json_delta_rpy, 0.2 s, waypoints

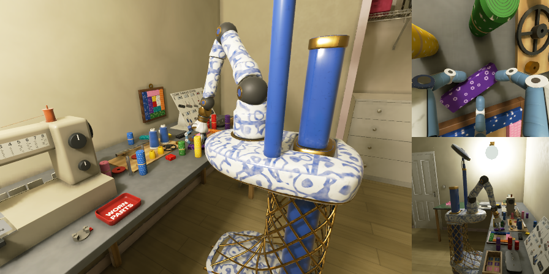R 415 -116 23, 28 12 -95, 77 -62 15, 57, tips 0 -35 137, 32 19 138, -32 18 138. Base. Camera -179 728 437, 50 -80 -34, -86 -51 -4

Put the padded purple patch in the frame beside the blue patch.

{"arm": {"position": {"x": -0.2, "y": -0.3, "z": -4.6}, "rotation": {"roll": -0.1, "pitch": 0.0, "yaw": 0.0}, "thumb": {"thumb_x": 0.0, "thumb_y": 0.3, "thumb_z": -0.4}, "index": {"index_x": 0.0, "index_y": -0.1, "index_z": 0.1}, "middle": {"middle_x": 0.0, "middle_y": -0.1, "middle_z": 0.1}}, "base": {"forward": 0.3, "left": 0.1, "turn_left": 0.0}}
